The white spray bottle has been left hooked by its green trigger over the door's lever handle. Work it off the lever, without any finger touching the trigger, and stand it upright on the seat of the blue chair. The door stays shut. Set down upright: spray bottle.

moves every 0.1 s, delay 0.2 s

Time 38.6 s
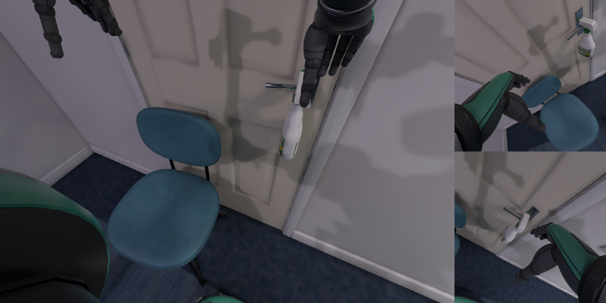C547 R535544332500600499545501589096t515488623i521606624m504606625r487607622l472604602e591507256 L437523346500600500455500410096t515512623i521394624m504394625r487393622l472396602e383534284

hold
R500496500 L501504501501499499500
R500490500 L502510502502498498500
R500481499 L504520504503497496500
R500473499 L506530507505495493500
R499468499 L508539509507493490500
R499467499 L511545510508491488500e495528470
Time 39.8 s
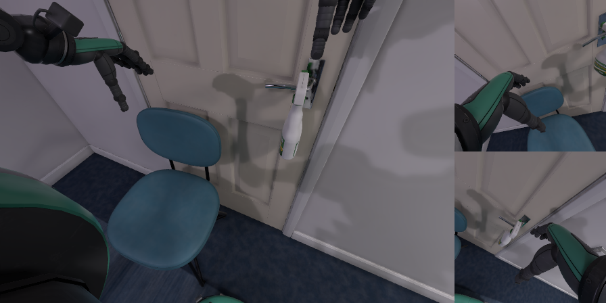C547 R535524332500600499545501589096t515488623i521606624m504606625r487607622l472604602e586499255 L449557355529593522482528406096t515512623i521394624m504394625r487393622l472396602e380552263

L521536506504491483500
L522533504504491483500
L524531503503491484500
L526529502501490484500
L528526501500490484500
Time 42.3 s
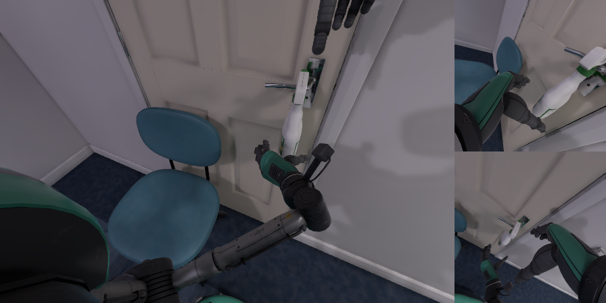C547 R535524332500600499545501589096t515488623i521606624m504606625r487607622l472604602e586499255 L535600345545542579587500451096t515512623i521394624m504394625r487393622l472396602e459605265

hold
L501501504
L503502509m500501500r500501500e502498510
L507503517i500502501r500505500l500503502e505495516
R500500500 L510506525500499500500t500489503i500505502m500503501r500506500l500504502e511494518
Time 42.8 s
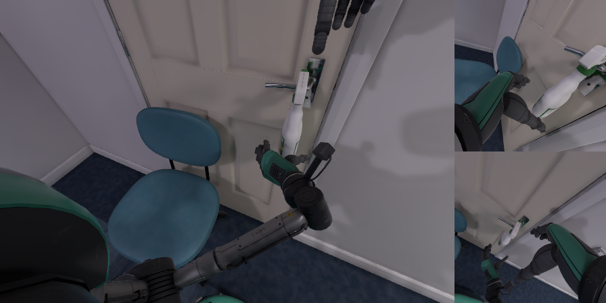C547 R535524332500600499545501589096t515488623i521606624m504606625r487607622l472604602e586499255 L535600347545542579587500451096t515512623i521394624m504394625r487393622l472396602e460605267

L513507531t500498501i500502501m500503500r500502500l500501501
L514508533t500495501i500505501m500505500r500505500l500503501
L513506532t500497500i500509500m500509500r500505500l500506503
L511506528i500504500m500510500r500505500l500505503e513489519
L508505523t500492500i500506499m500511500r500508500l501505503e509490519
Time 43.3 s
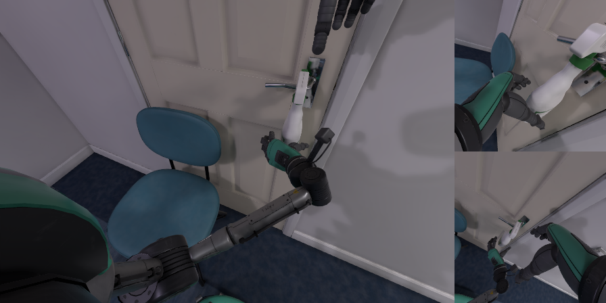C547 R535524332500600499545501589096t515488623i521606624m504606625r487607622l472604602e586499255 L542604363544542579587500451089t515506625i521403626m504401626r488402622l472402605e468601276

L506503517t500492500i500509500m500512500r500512500l501508503e507492514
L504502511i500510500m500512500r500512500l500511502
Lt500495499i500511500m500512500r500512500l500511501
Lt500492500i500511500m500512500r500512500l500512500
Lt500491500i500511500m500513500r500512500l500512500
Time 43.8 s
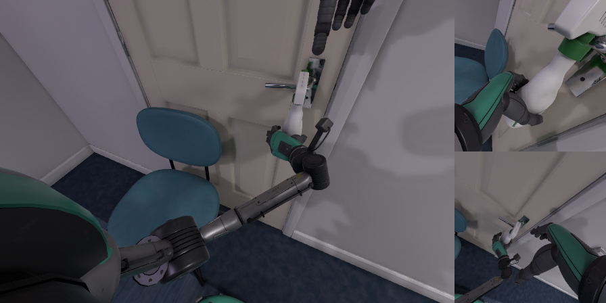C547 R535524332500600499545501589096t515488623i521606624m504606625r487607622l472604602e586499255 L545606371544542579587500451062t515495625i521417626m504420626r488418622l472416609e471597282

Lt500503500i500512500m500503500r500512500l500512500
Lt500497500i500502500m500503499r500505500l500504500
Lt500478498i500507498m500505497
Lt501462494i500512496m500508497l500499500
Lt502458491i499517495m500511496r500505499
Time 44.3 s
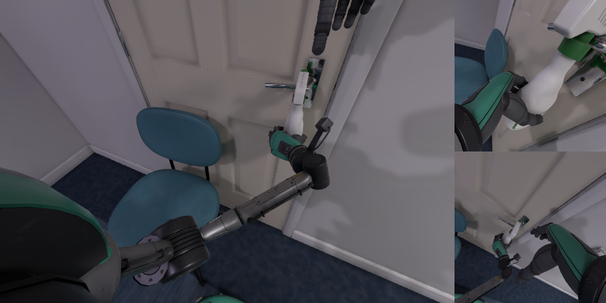C547 R535524332500600499545501589096t515488623i521606624m504606625r487607622l472604602e586499255 L545606371544542579587500451053t516494625i521426626m504427626r487429622l472429609e471597282

Lt503458490i499521495m500515496r500506498
Li499522495m501516496l500504500
Lm501516496
Lr501505499
L499499500
L499497499
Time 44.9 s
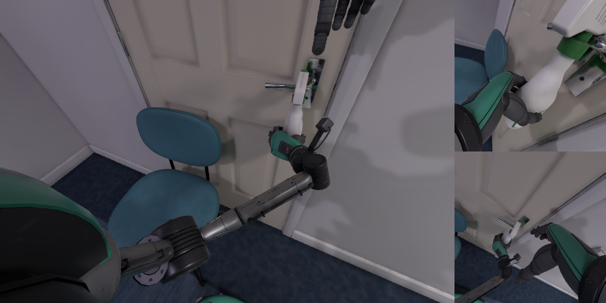C547 R535524332500600499545501589096t515488623i521606624m504606625r487607622l472604602e586499255 L545606371544542579587500451050t515491625i520426626m504426626r487428622l472432609e471597282

L499493498
L499488497
L499482496
L499477495
L497474494
L496474493
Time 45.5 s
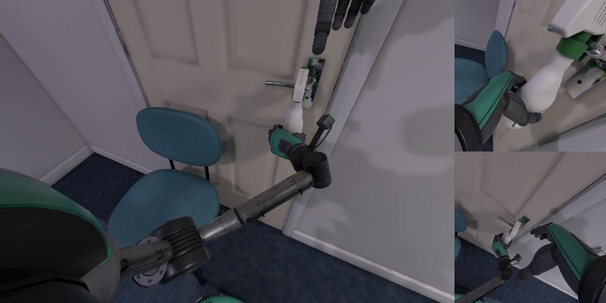C547 R535524332500600499545501589096t515488623i521606624m504606625r487607622l472604602e586499254 L544601369544543579587500451050t515491624i520425626m504426626r487428622l472432609e471597281

L490477492e491500506
L482483489e480502509
L474489486e474505503
L471495485e473508495
L474497487e476507493
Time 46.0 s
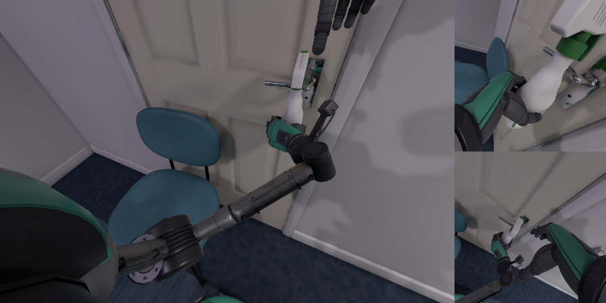C547 R535524332500600499545501589096t515488623i521606624m504606625r487607622l472604602e586499255 L539591365544543579587500451050t515491624i520425626m504426626r487428622l472432609e464599283

L480498490
L488498494
L495498497500499500500
hold
hold
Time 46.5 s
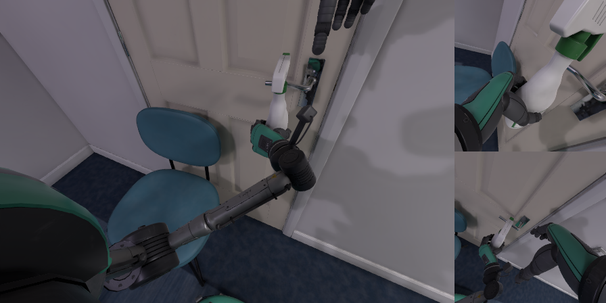C547 R535524332500600499545501589096t515488623i521606624m504606625r487607622l472604602e586499255 L528591360544542579587500451050t515491624i520425626m504426626r487428622l472432609e456601280

hold
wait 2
L499497498
hold
hold
L498498499
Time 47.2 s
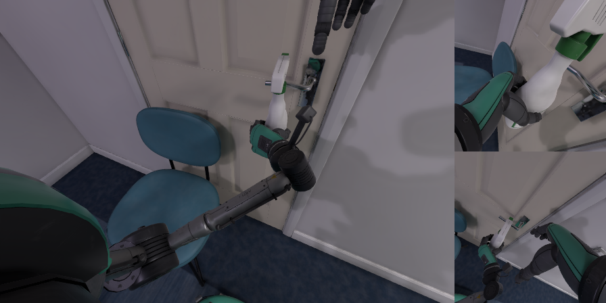C547 R535524332500600499545501589096t515488623i521606624m504606625r487607622l472604602e586499255 L528590360544542579588500452050t515491624i520425626m504426626r487428622l472432609e456601280

L493498499500503500500e486499505
L485499499500506500500r500506498l499501500e473499505
L472502499499509500500e456499499
L461505499499513500500e441497493
L451509499499515500500e425489489
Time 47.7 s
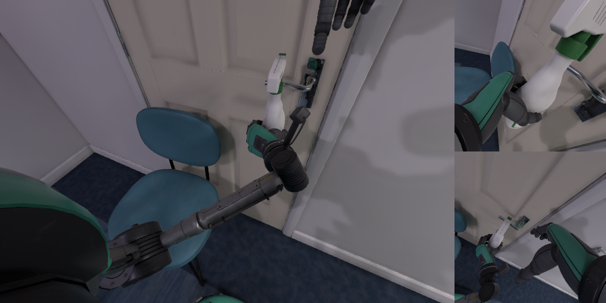C547 R535524332500600499545501589096t515488623i521606624m504606625r487607622l472604602e586499255 L522591360550543575584500445050t515491624i520425626m504426626r487428622l471433609e445601281

L447514498499516501500e418478487
L446518498499515502500l501499500e419466486
L447522497498514502500e426457486
L450524497498512502500e438453486
L453526497498510502500r501505499l501502500e453459481
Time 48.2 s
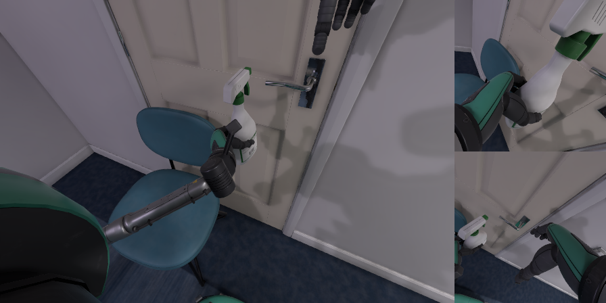C547 R535524332500600499545501589096t515488623i521606624m504606625r487607622l472604602e586499255 L499599360566545560567500426050t515491624i520425626m504426626r487428622l472432609e405587275

L454528497498508503500e469472472
L455531497499507503500e481486465
L455532497499505503500e490494464
L456534497499504503500i501522494l500500499e496498469
L458534498e503505469
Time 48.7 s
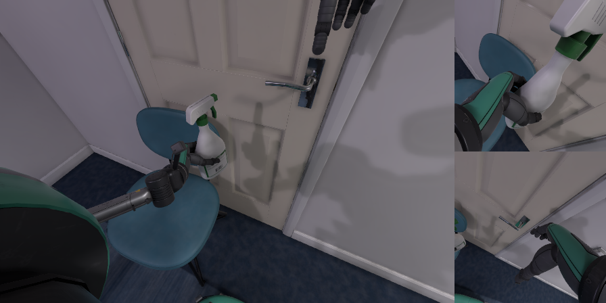C547 R535524332500600499545501589096t515488623i521606624m504606625r487607622l472604602e586499255 L473617358573551546553501415050t515491624i520425626m504426626r487428622l473433610e389574260

L459536497499501502500e508511472
L460537497e511514476
L461538498500499502500e514516480
L463538499500497501500
L463538499500496501500
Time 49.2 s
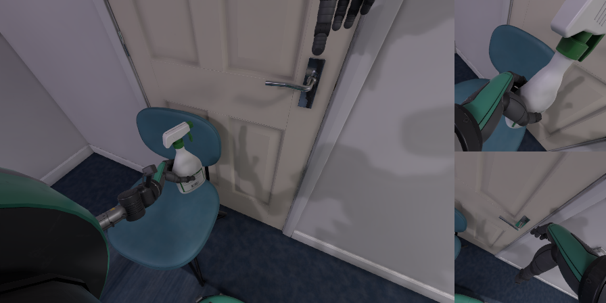C547 R535524332500600499545501589096t515488623i521606624m504606625r487607622l472604602e586499255 L453636358573553543550501414050t515491624i522425626m504426626r487428622l472432609e393580246

L463540499500495501500
L464540499500493500500
L465540500500491500500
L466540501500490501500
L466540502500489501500
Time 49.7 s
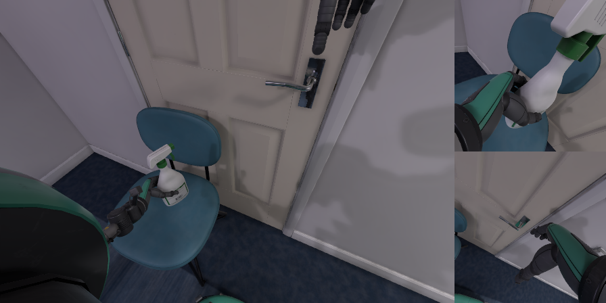C547 R535524332500600499545501589096t515488623i521606624m504606625r487607622l472604602e586499255 L434658358568554549558502418050t515491624i522425626m504426626r487428622l472432609e411594241

L468538502500487500500
L472533502500487500500e537517524
L477528502500488501500e531512527
L483520502500490501500e520507524
L488513502500492501500e511503519
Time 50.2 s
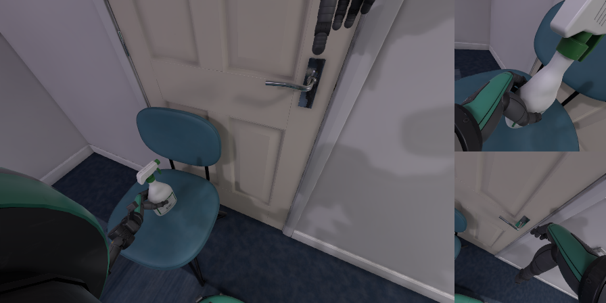C547 R535524332500600499545501589096t515488623i521606624m504606625r487607622l472604602e586499255 L417679359557554562573501432050t515491624i522425626m504426626r487428622l472432609e431604251

L493506501e505502510
Le501501504
L499497500500499500500t505459490m500516494l499501501
hold
hold
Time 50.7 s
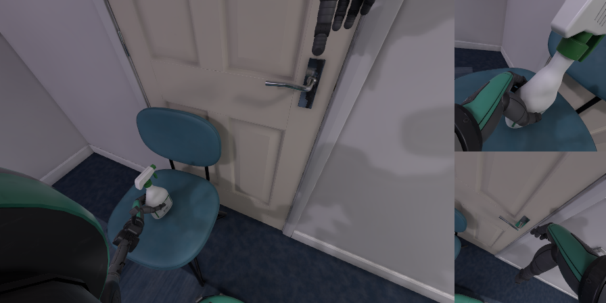C547 R535524332500600499545501589096t515488623i521606624m504606625r487607622l472604602e586499255 L413686360551554567579502438050t515491624i522425626m504426626r487428622l472432609e434605257

L499500500
L499502500i499522494m501516495r500506498l500499500
L499503500
L500503500
L500504499r501505499l501501500
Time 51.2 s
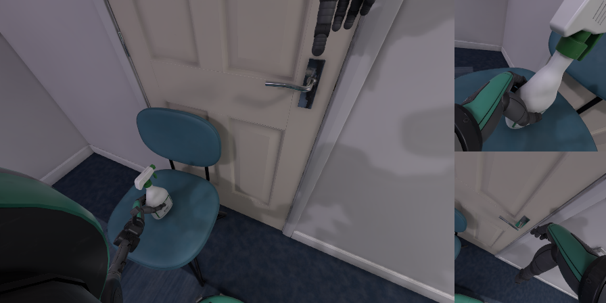C547 R535524332500600499545501589096t515488623i521606624m504606625r487607622l472604602e586499255 L413687360551554567579502439050t516491624i521425626m503426626r487428621l472432610e434605259

L500504499
L499504499
L499504499
L499503500
L499503500
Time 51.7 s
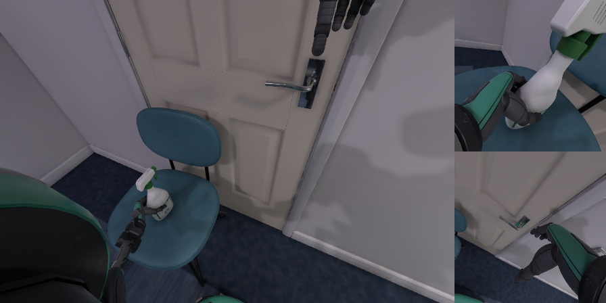C547 R535524332500600499545501589096t515488623i521606624m504606625r487607622l472604602e586499255 L413690360551554567579502439050t516491624i521425626m503426626r488428621l472433610e434604264

L499504499
L499504499
L499505499
L501497499t501459490
hold
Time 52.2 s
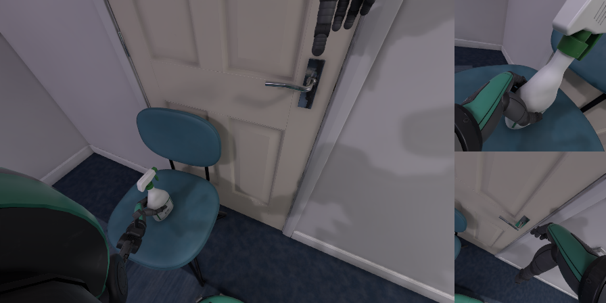C547 R535524332500600499545501589096t515488623i521606624m504606625r487607622l472604602e586499255 L413692361551554567579502439050t518491625i521425626m504427626r488429621l472433610e433603270

hold
hold
hold
hold
L500499500t500478498i500511498m501508498r500502499
Lt501500500i500501500m500501500r500501500
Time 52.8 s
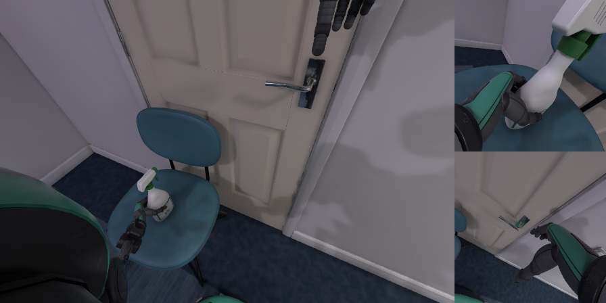C547 R535524332500600499545501589096t515488623i521606624m504606625r487607622l472604602e586499255 L413692360551554567579502439050t516491624i521425626m503427626r488428621l472433610e434604266

Lt500501500i500499500m500499500r500499500l500499500
Lt501501500i500498500m500498500r500498500l500498500
L500500499t501500500i500497500m500498500r500497500l500497500
Lt501501500i500497500m500497500r500497500l500496500
Lt500504500i500492500m500490500r500489500l500488500
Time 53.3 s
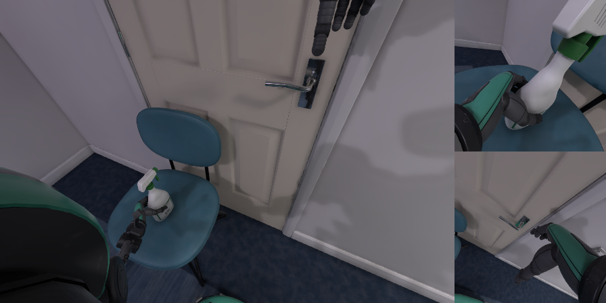C547 R535524332500600499545501589096t515488623i521606624m504606625r487607622l472604602e586499255 L413691361551554567579502439056t516495624i521423626m504425626r488427621l473431610e434604267

Lt499501500m500491499r500489500l500483500
Lt499498500l501489500
Lt499495500l500494499
L498499497t500503500i500492500m500493500r500492500l500492498
L496498493t500510500i500487500m500487500r500488500l499487496
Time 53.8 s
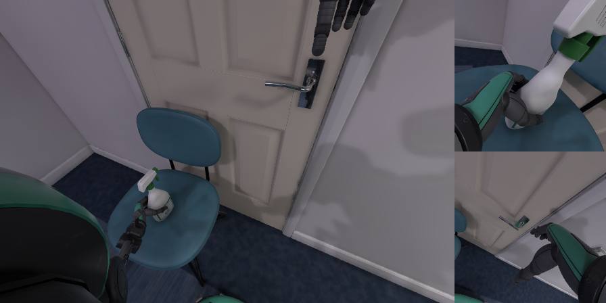C547 R535524332500600499545501589096t515488623i521606624m504606625r487607622l472604602e586499255 L413691360551554567579502439065t515495624i521415626m504415625r487415621l473414610e434604267

L492495486500501500500t500514500i500486500m500486500r500486500l500488495
L489492480t500509500l500493497
L485490472t500503500
L481486467
L480479467
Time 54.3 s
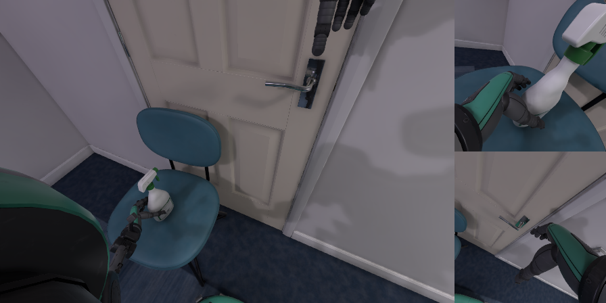C547 R535524332500600499545501589096t515488623i521606624m504606625r487607622l472604602e586499255 L409689354551554566578502438094t515508624i521399626m503399625r487399622l472400605e432605255

L483472470
L487468476
L491469482500500499500
L493474489
L496481493
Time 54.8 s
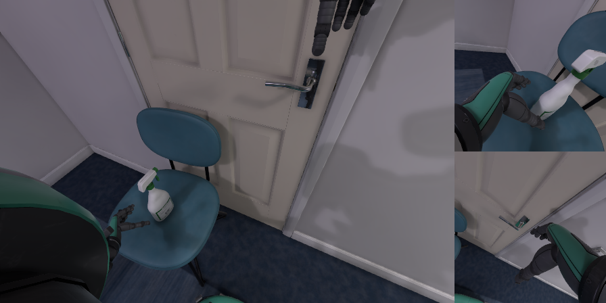C547 R535524332500600499545501589096t515488623i521606624m504606625r487607622l472604602e586499255 L400676339551555567579502438093t515508624i521399626m503399625r487399622l472399604e424599232

L497488496
hold
hold
hold
hold
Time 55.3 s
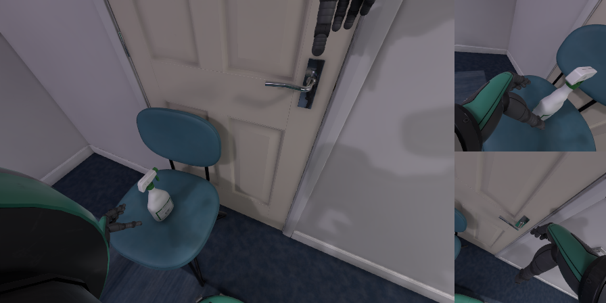C547 R535524332500600499545501589096t515488623i521606624m504606625r487607622l472604602e586499255 L398669336551554567579502438093t515508624i521399626m503399625r487399622l472399604e421596227

hold
L501501500
hold
hold
hold
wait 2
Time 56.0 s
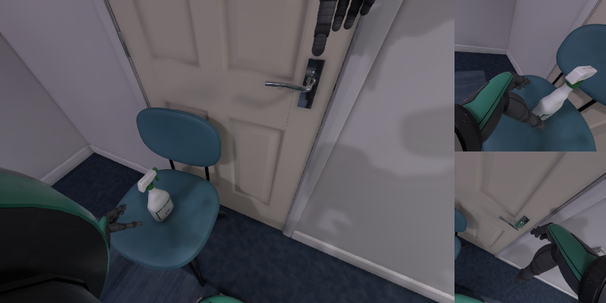C547 R535524332500600499545501589096t515488623i521606624m504606625r487607622l472604602e586499255 L398669336551554567579502438093t515508624i521399626m503399625r487399622l472399604e422596227

hold
hold
hold
hold
hold
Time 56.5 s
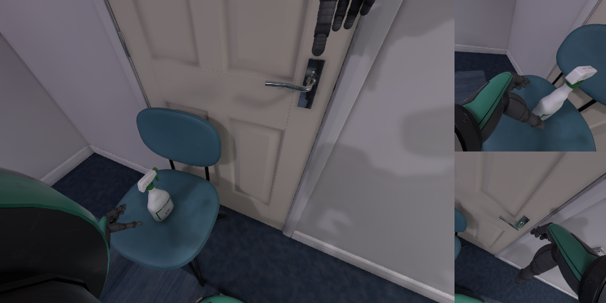C547 R535524332500600499545501589096t515488623i521606624m504606625r487607622l472604602e586499255 L398669336551554567579502438093t515508624i521399626m503399625r487399622l472399604e422596227

done
